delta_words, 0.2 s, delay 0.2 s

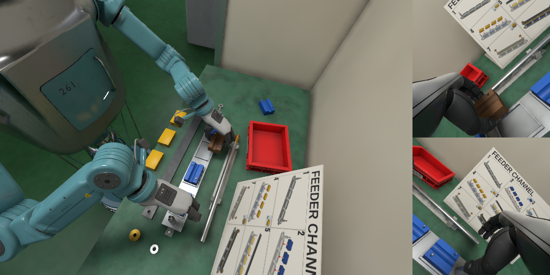R -57 505 119, 0 100 0, 94 0 -35, 60, tips 15 9 124, 21 84 125, 4 84 125. L 55 562 363, 0 100 0, -94 0 35, 41, tips 15 -20 124, 22 -75 125, 5 -75 125. Base. Camera 634, 2 83 56, 100 -3 0

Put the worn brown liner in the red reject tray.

R right 0 open 1t500501500i500500500m500499500 L right 88 up 12 away 16 tipaway 0 close 15t501482496i499513498m500507498 B500500500
